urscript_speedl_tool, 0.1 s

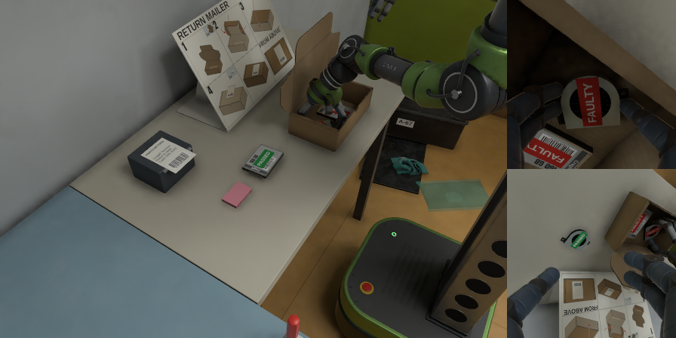R 341 546 1154, -40 88 -25, -5 -30 -95, 68, tips 0 -43 145, 12 42 147, -12 42 147. L 169 739 872, 2 100 0, -100 2 6, 60, tips 0 39 145, 12 -38 146, -12 -38 146. Base. Camera 758, -2 72 69, 100 3 0

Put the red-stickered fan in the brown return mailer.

speedl(in_tool([0.000, 0.000, 0.000, 0.00, 0.00, 0.00]), a=5) # right
rq_move(117) # right
set_thumb([0.000, 0.000, 0.000]) # right
set_index([0.000, 0.000, 0.000]) # right
set_middle([0.000, 0.000, 0.000]) # right
speedl(in_tool([0.000, 0.000, 0.000, 0.00, 0.00, 0.00]), a=5) # left
rq_move(119) # left
set_thumb([0.000, 0.020, -0.001]) # left
set_index([0.000, -0.013, 0.000]) # left
set_middle([0.000, -0.017, 0.000]) # left
set_base([0.000, 0.000, 0.00])
